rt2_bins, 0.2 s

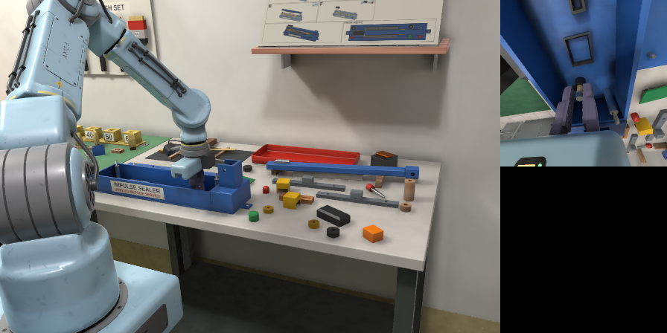R 545 81 34, 1 -1 -100, 100 0 1, 14. Base. Camera -285 -469 454, 84 41 -35, 43 -90 -5

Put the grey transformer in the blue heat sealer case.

0 129 128 136 128 128 128 205 128 128 128
